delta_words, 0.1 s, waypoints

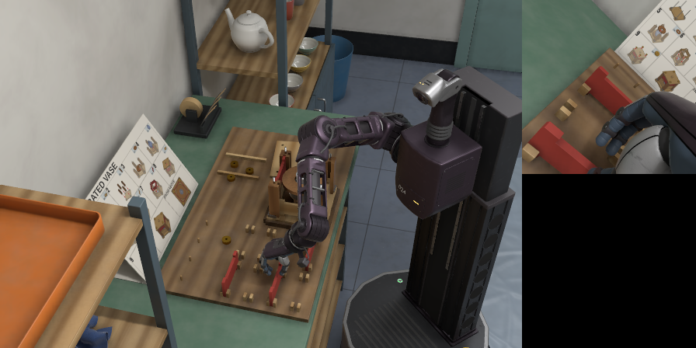R -16 1374 1144, 0 100 0, -96 0 27, 20, tips 12 23 105, 20 55 105, 6 55 105, -8 34 55, -18 33 50. Base. Camera 1468, -3 67 74, 100 4 0

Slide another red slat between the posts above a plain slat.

R down 4t500500500m500500500l500500500 B500500500
